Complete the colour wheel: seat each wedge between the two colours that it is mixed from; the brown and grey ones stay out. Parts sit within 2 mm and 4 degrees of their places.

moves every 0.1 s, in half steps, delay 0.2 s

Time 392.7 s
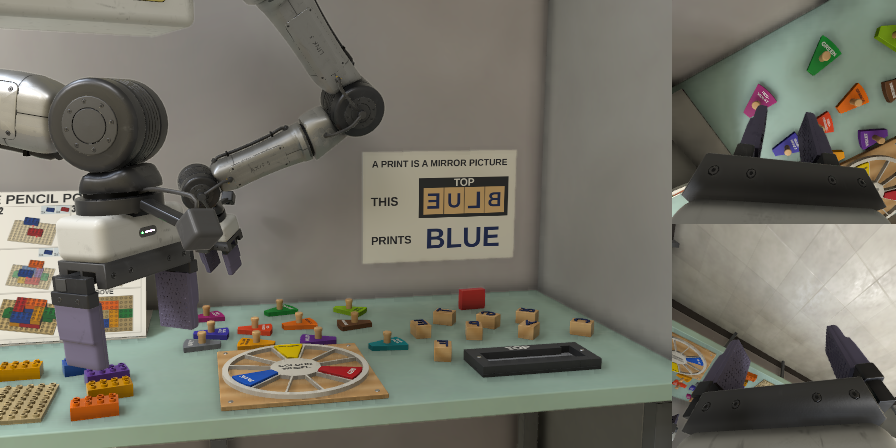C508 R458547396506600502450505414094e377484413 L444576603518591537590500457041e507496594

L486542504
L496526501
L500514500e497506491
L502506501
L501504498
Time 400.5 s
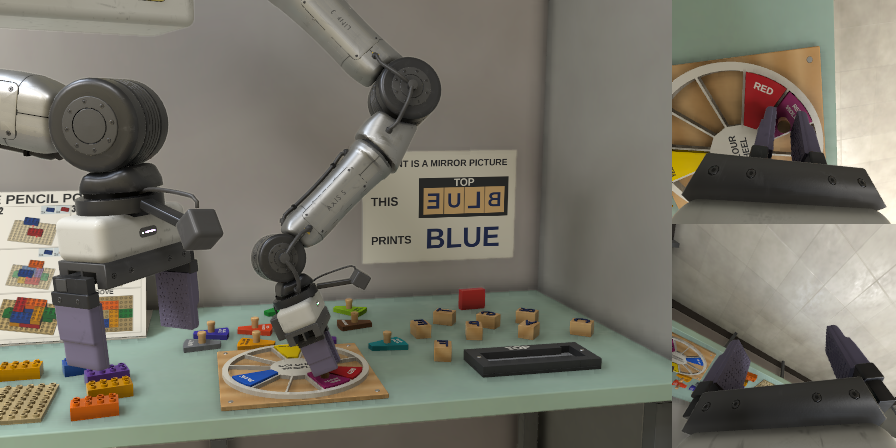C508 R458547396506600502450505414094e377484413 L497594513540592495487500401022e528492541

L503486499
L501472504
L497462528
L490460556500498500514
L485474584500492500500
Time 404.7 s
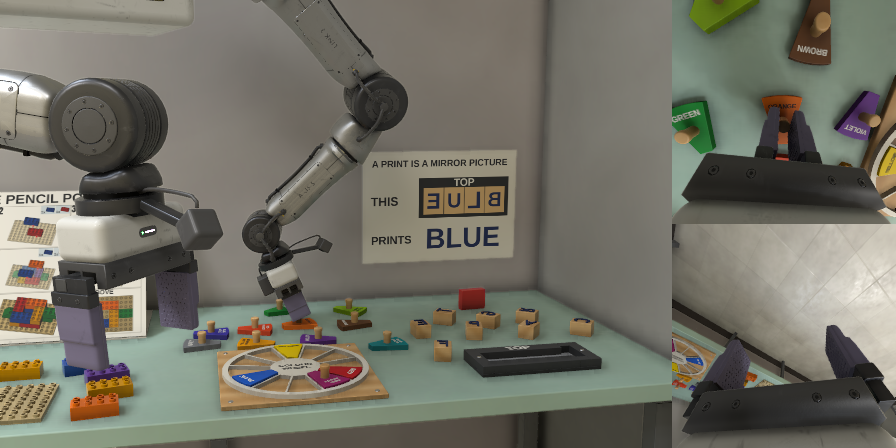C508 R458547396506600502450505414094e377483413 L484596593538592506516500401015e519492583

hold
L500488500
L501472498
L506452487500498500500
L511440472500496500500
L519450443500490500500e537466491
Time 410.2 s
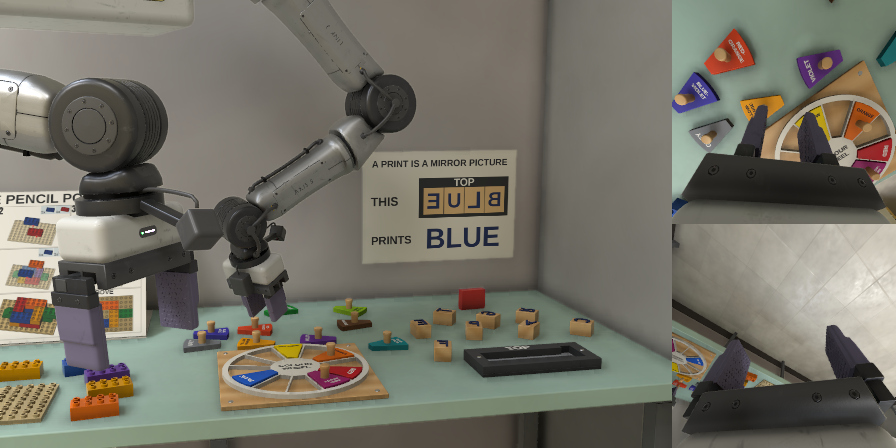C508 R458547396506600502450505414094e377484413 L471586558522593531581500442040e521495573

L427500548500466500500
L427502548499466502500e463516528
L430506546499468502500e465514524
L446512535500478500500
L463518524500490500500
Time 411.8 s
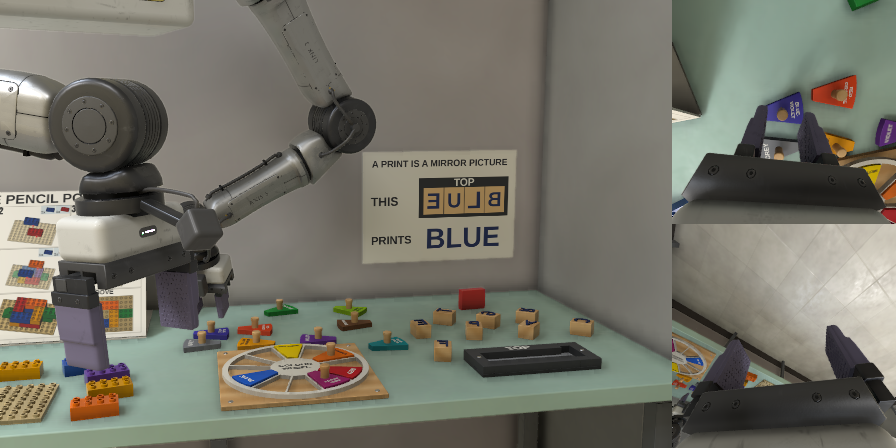C508 R458547396506600502450505414094e377484413 L443590578507593537598500482040e504503584

L499522502
L500514500
hold
L502502501
L502500501500500500474
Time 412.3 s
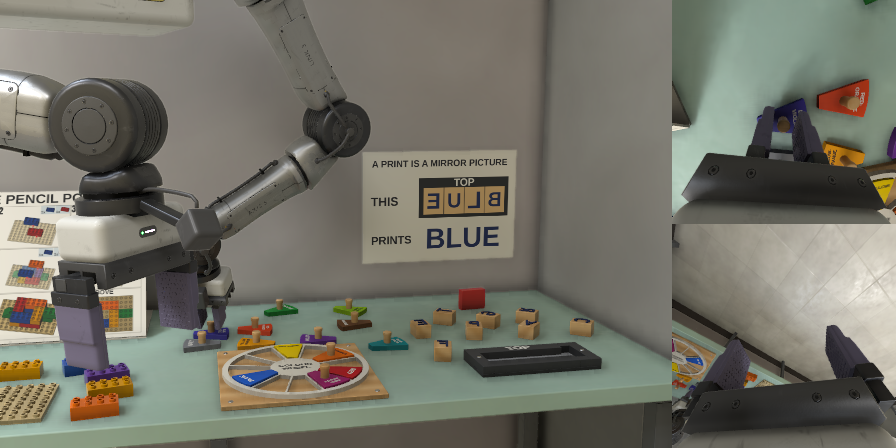C508 R458547396506600502450505414094e377484413 L442596579507593537598500482026e501505584

hold
hold
hold
hold
hold
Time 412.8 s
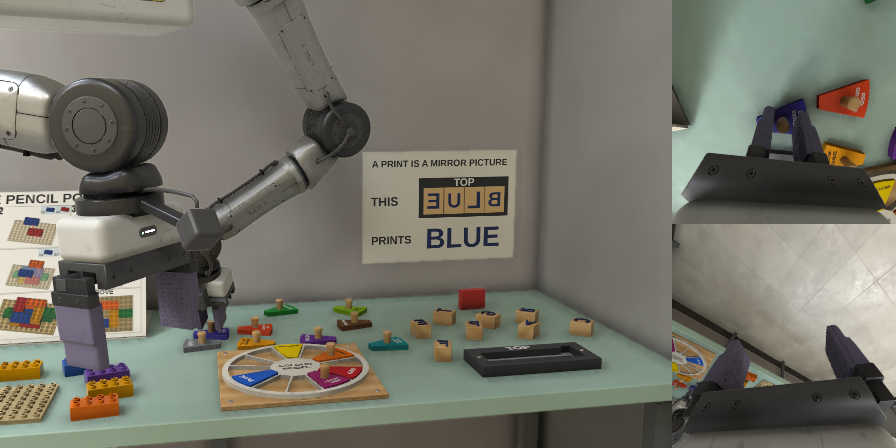C508 R458547396506600502450505414094e377484413 L443596580506593537598500482022e501505584

hold
hold
L500486500
L501468496
L509450486500506500500
L516442471500514500500
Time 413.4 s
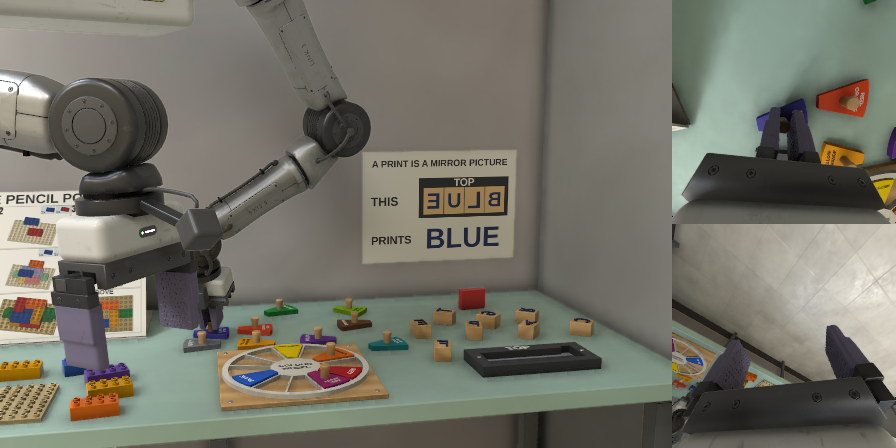C508 R458547396506600502450505414094e377484413 L443595579507593537598500482014e502504584

L521454463500524500500
L524474459500534500500e519502466
L524488459501538498500e516508459
L524494459500538500500
L521498461500538500500
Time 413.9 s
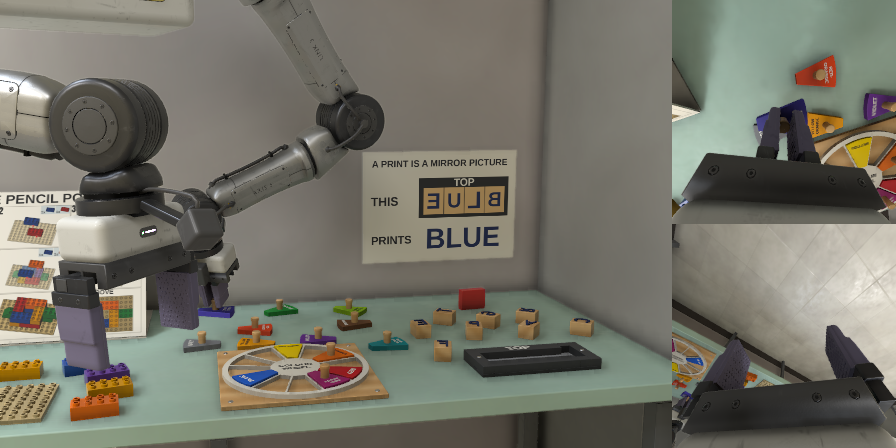C508 R458547397506600502450505414094e377484413 L447583572513593535594501465014e508502581

L521500461500538500500
L522500459500538500500
L524500459501538498500
L524500459501538498500
L522500459500536500500
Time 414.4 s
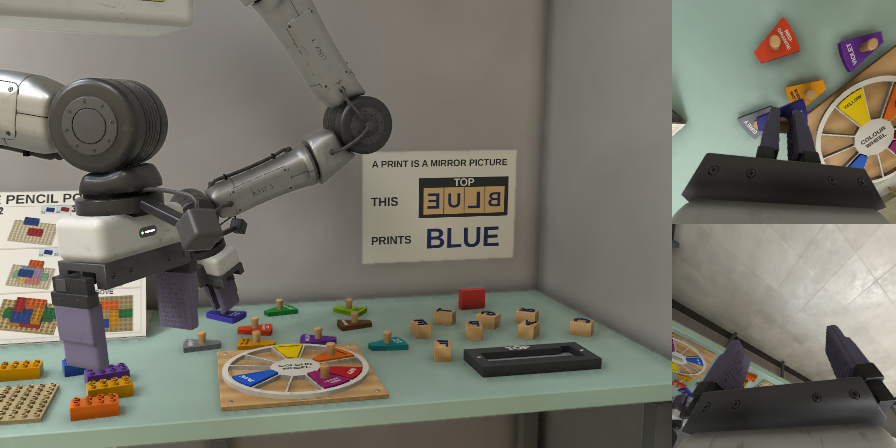C508 R458547396506600502450504414094e377484413 L453583561524593529575501434014e511503571

L522500459500536500500
L522500459500538500500e515498461
L522500459500538500500e516496459
L523500457500538500500e514494463
L522500459500538500500e514492465
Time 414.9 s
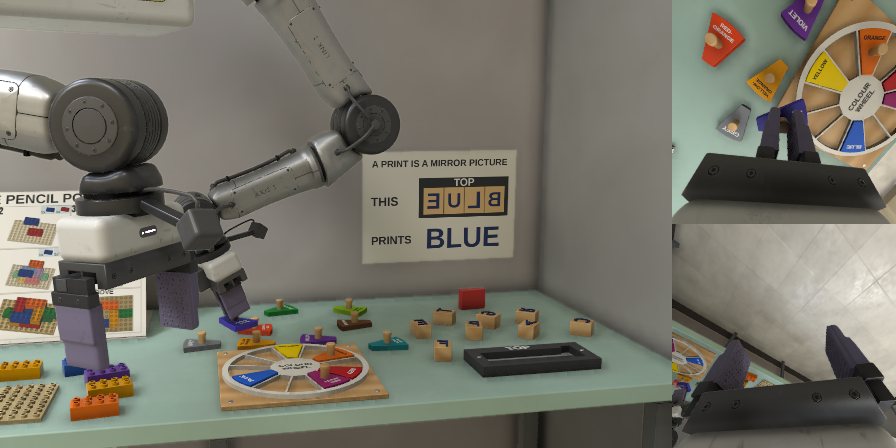C508 R458547396506600502450505414094e377484413 L459583550533592518548500412014e514504562

L521500461500538500500e516492465
L521500461500536500500
L520500458500536500500
L520500458500538500500
L520500458500538500500
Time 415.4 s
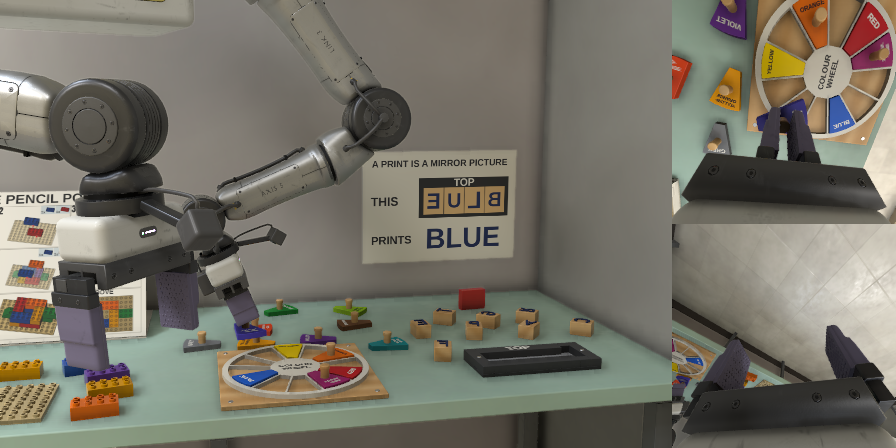C508 R458547397506600502450505414094e377484413 L465583539538593506514501401014e518502552

L520500458500536500500
L520500458498538499500
L519500460500538500500
L519500460500538500500e516484489
L520500458500538500500e517484493
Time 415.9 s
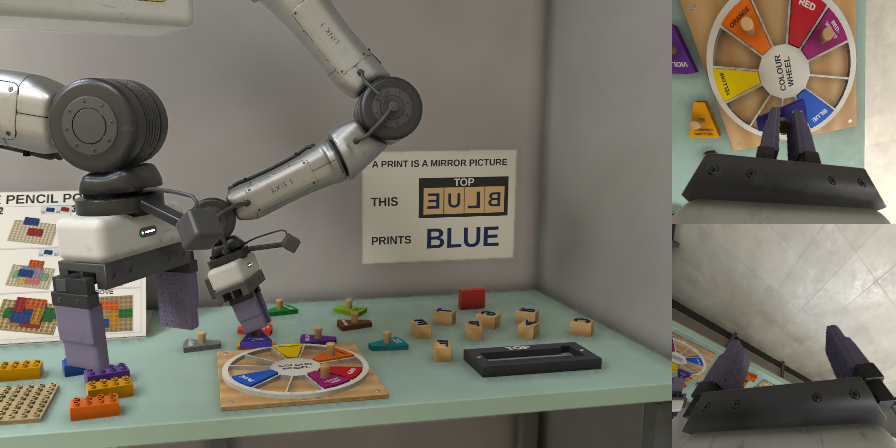C508 R458547396506600502450505414094e377484413 L470583527537592492478500402014e522498543

L522500459500536500500e516484495
L525508449500532500500e512486496
L527518444500528500500
L520530458499516502500
L510536476499506502500
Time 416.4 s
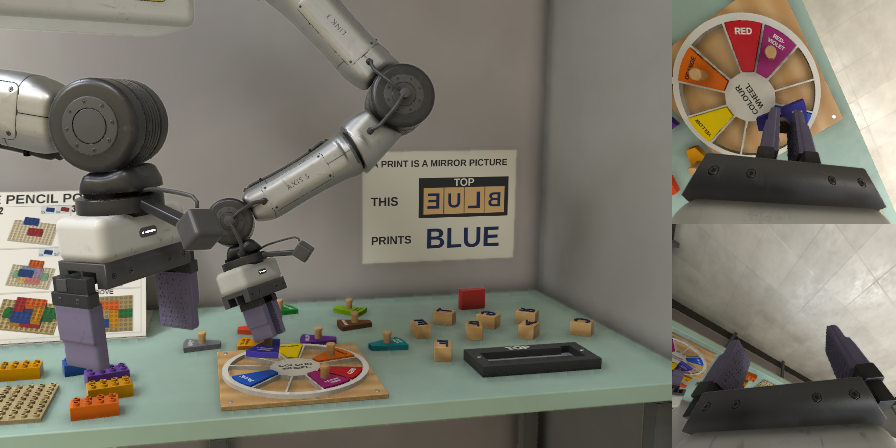C508 R458547396506600502450505414094e377484413 L476584515532593480446501416014e526494540

L502528492
L501514498
L500506500
hold
hold
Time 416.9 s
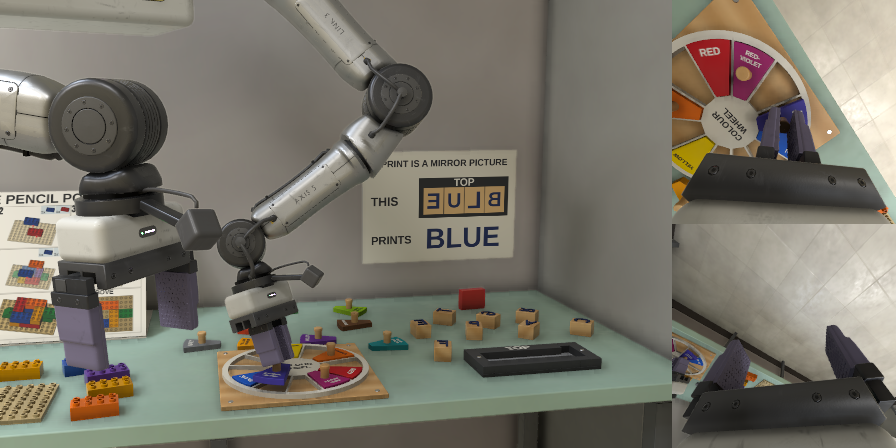C508 R458547396506600502450505414094e377484413 L479591509530593478440500420014e525495537

L500500500
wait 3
L500504500
L500506500
L500508500
L500510500
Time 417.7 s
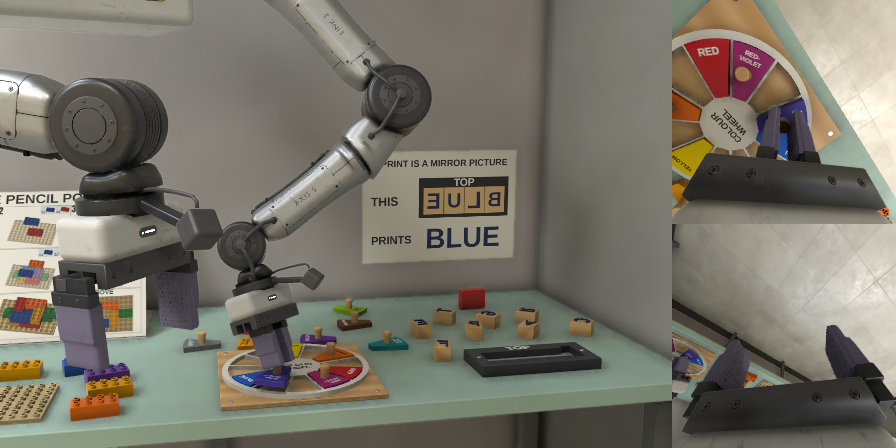C508 R458547396506600502450505414094e377484413 L479592509530593478440500420014e524495537

L500510500
L500508500
L500506500
L500504500
hold
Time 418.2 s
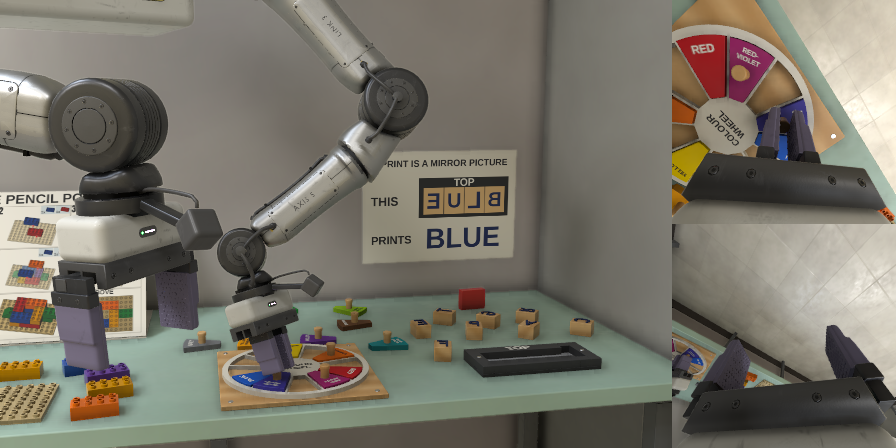C508 R458547396506600502450505414094e377484413 L479594509530593478440500420014e523496537

hold
L500500500500500500513
hold
hold
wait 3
L500498500
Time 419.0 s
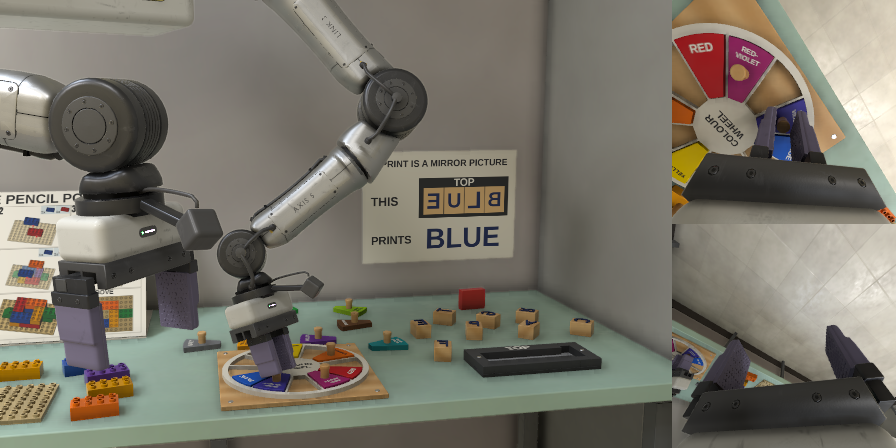C508 R458547396506600502450505414094e377484413 L479594509530593478440500420021e523496537

L500486500
L501474504
L496462524500496500500
L488460551500492500514
L480474580500482500500
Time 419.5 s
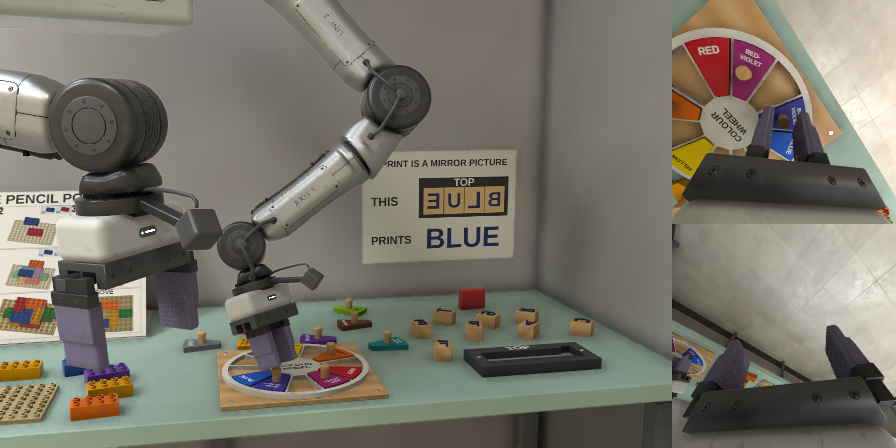C508 R458547396506600502450505414094e377484413 L479591509530593478440500420027e524495538

L477490596500472500500e491512554
L477498602500466500500e486516556
L478500600501464498500e482516561
L477500602501464498500e479514563
L477500602500466500500e480510561
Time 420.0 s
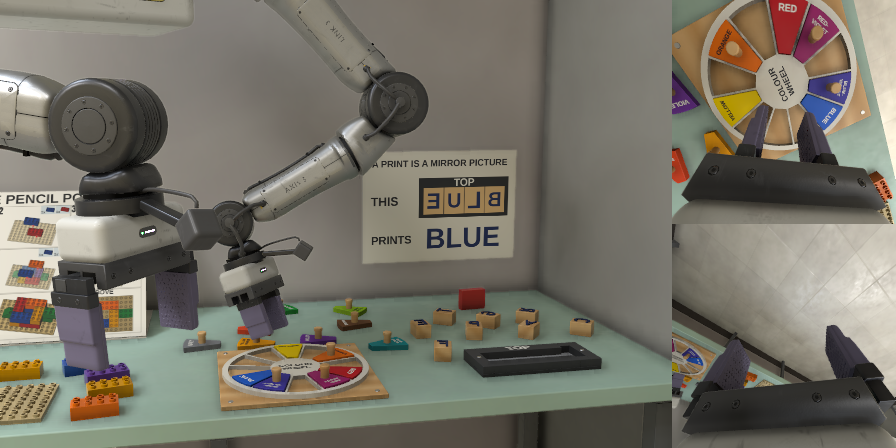C508 R458547396506600502450505414094e377484413 L474585533534593485460500408041e525496551

L477500602500466500500e480506561
L475500601500464500500e477506558
L475502601500464500500
L478502600500466500500
L478502598500468500500
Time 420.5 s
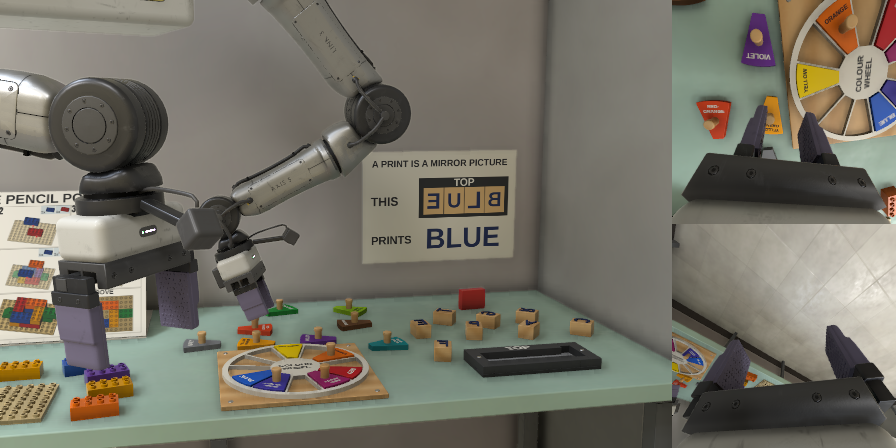C508 R458547396506600502450505414094e377484413 L468585561538593497493500400041e519498567

L479506590500472500500
L483514566500482500500
L489518541e484508510
L495516515500498500500
L499510504
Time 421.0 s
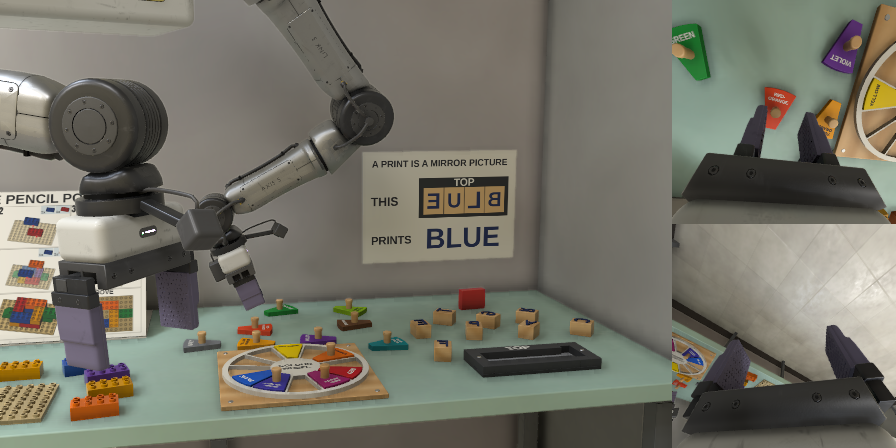C508 R458547397506600502450505414094e377484413 L462588583538592506517500401041e513499581

L499506502
hold
hold
hold
L504508501500500500486
L508518502
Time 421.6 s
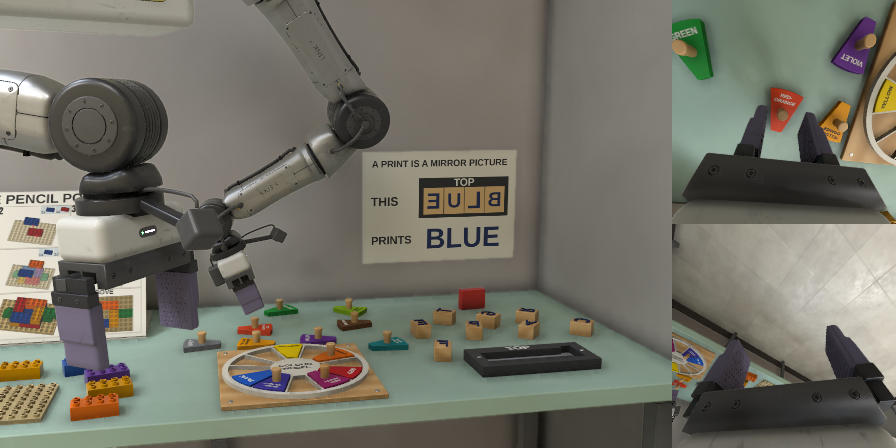C508 R458547396506600502450505414094e377484413 L462590584538592506517500401041e511500581

L506524502
L504526501
L502522501
L502514501
L500506500
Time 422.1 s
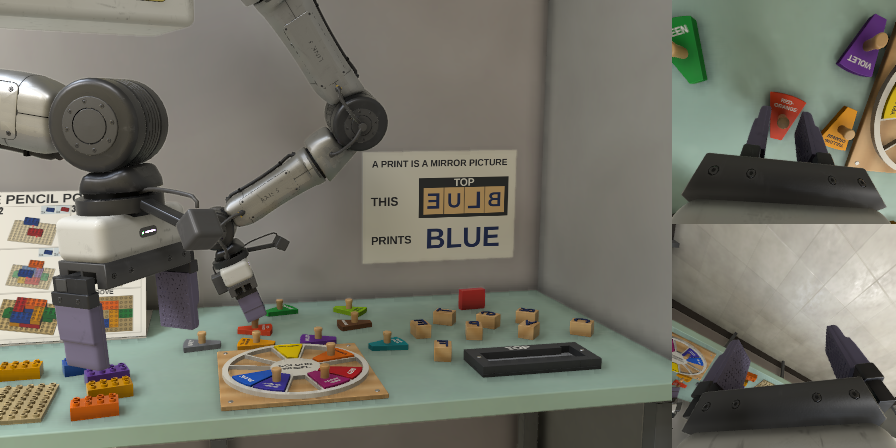C508 R458547396506600502450505414094e377484413 L463594585538592506517500401028e510501580

L500502500
hold
L500500500500500500474
hold
hold
hold
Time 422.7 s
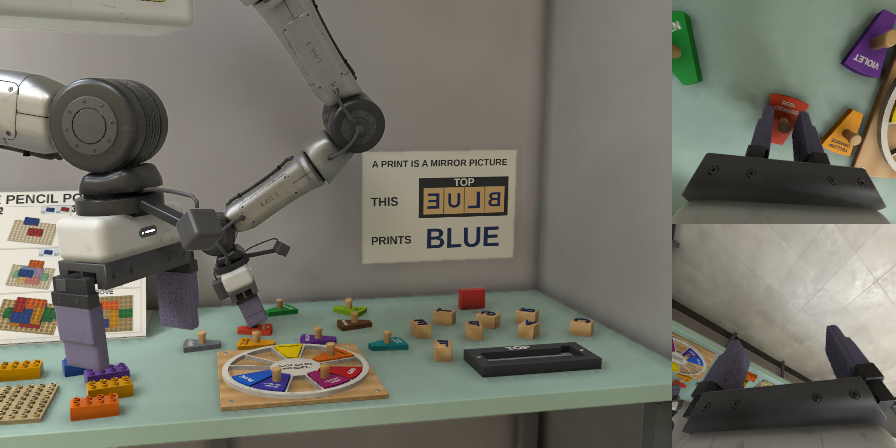C508 R458547396506600502450505414094e377484413 L463596585538592506517500401027e509502580

hold
hold
hold
hold
hold
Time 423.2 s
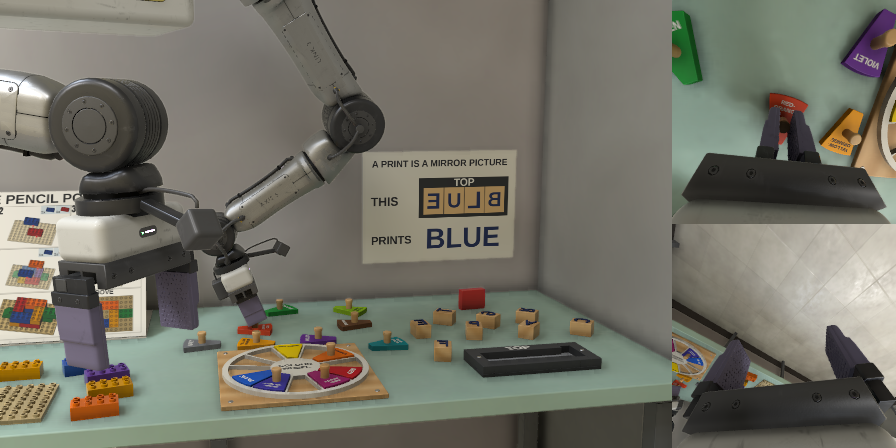C508 R458547396506600502450505414094e377484413 L463596585538592506517500401014e509502580

hold
L500488500
L503472499
L510452489
L521440475e540470499
L537450451500498500500e546468488
L552468431500496500500e547470480
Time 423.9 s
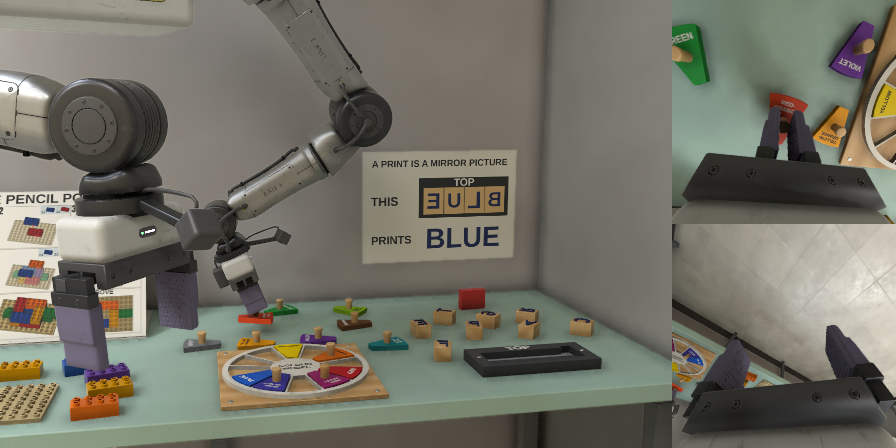C508 R458547397506600502450505414094e377484413 L465589583537593506517500401014e512499581

L557486422500494500500e542474474
L560496421500492500500e537478472
L560500421501494498500e533480471
L560500419500494500500e529480470
L560500419500494500500e527480469
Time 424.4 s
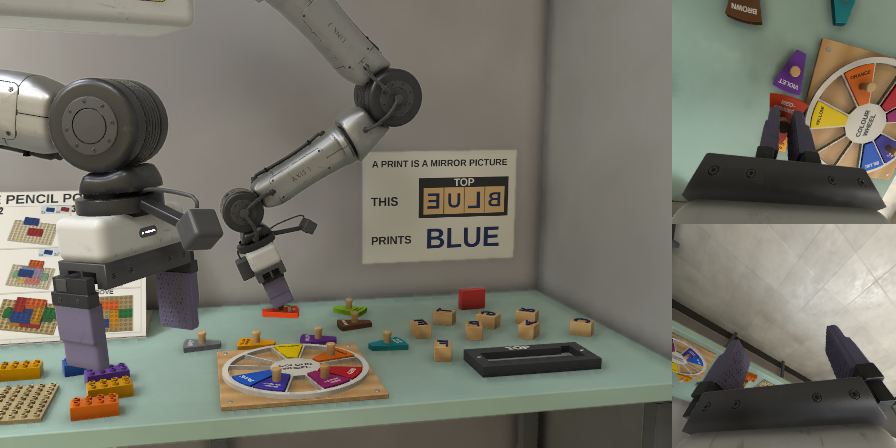C508 R458547396506600502450505414094e377484413 L479583564537592509522500402014e524491576

L562500419500494500500e525482468
L560500419500494500500e523484468
L560502421500494500500e519488466
L556512426e514494465
L547522435500498500500e506502464
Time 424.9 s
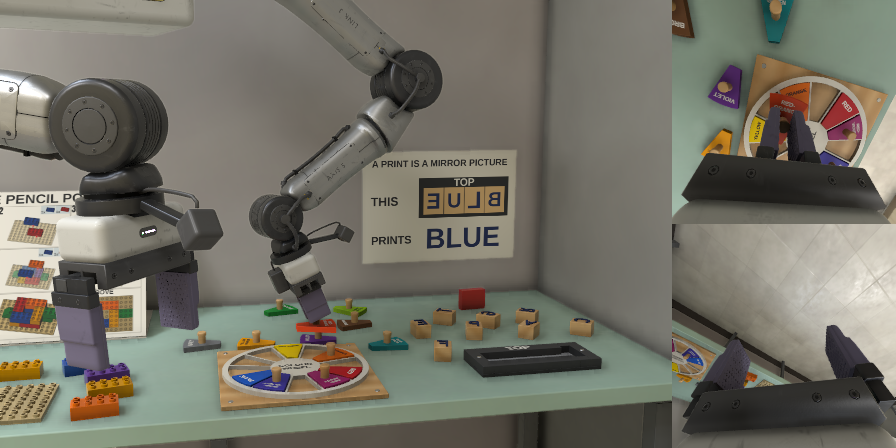C508 R458547397506600502450505414094e377484413 L495583542537592511528500404014e531486567

L528530459
L513534479
L504526495
L500514500
hold
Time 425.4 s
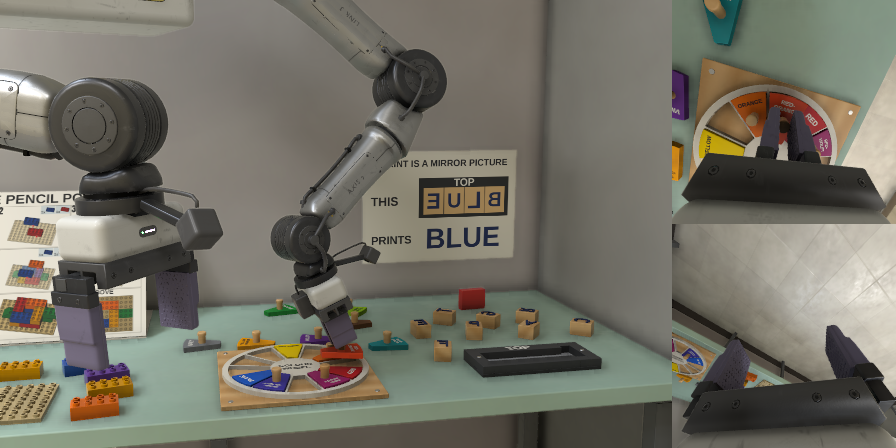C508 R458547396506600502450504414094e377484413 L504589530536592512529501404014e532487559

L500502500
hold
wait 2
L499502502500498500500
L499504502
L500506500
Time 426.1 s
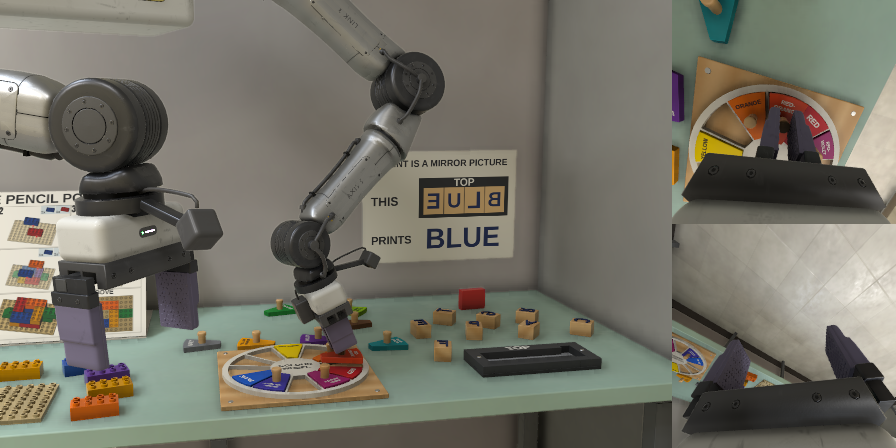C508 R458547396506600502450505414094e377484413 L504591530536592511529500404014e531489558

L500508500
L500508500
L500508500
L500508500
L498508499
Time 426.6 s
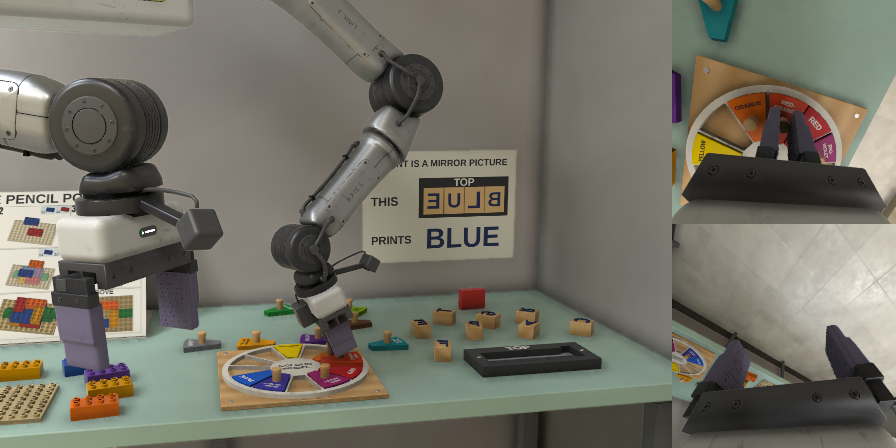C508 R458547396506600502450505414094e377484413 L504593530536592512530500405014e530490558

hold
L500502500
hold
hold
hold
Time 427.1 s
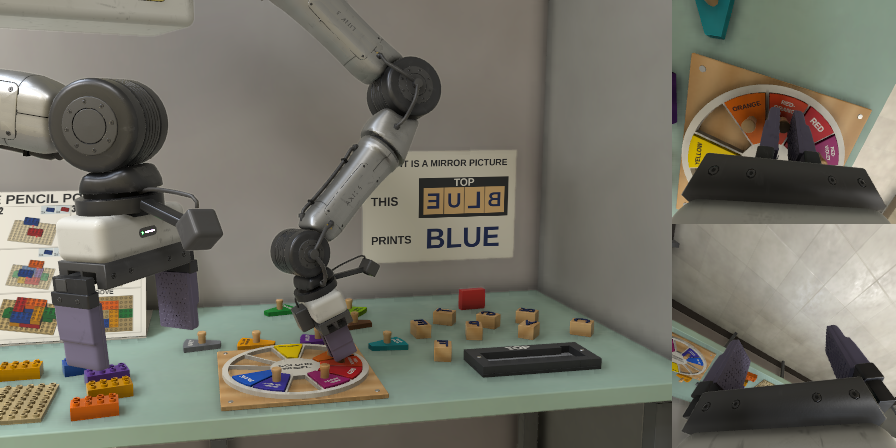C508 R458547396506600502450505414094e377484413 L504595530536592512530500405014e530490558

L500500500500500500512
hold
hold
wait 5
L500492500
L500478500
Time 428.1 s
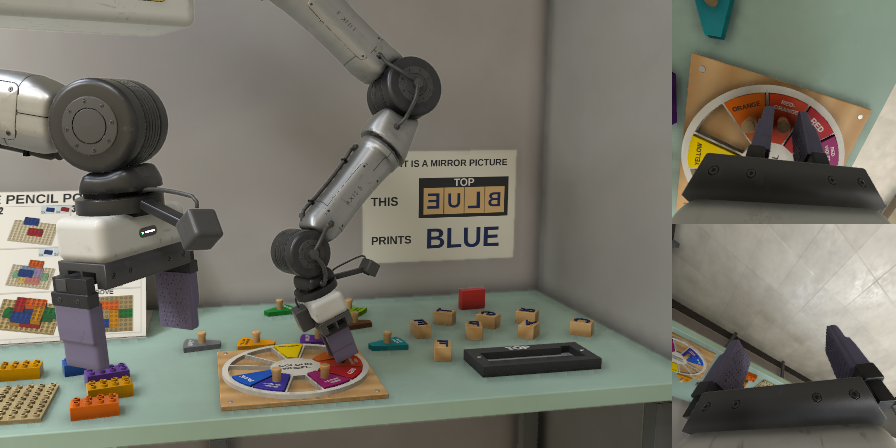C508 R458547396506600502450505414094e377484413 L504595530536592512530500405026e530490558

L491466508500496500500
L476460522500488500500
L465468531500478500514
L464484532500470500500
L465494529500464500500
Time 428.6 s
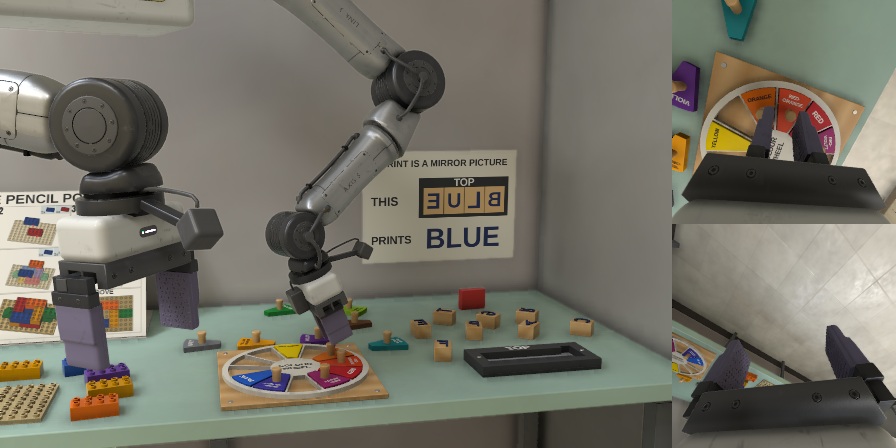C508 R458547396506600502450505414094e377484413 L500587533535592514536500407026e532488561

L465498531500462500500
L465500531500462500500e488510511
L465500531500464500500
L465500529500464500500
L463500530500462500500
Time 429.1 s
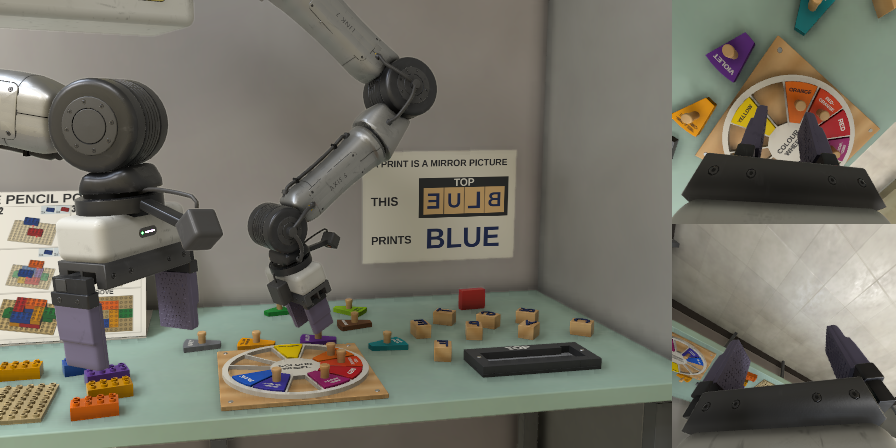C508 R458547397506600502450505414094e377484413 L491586541529592525565500424040e529490565

L463500530499462502500
L463500528499464502500
L465500529500464500500
L465500529500464500500
L465500529500462500500
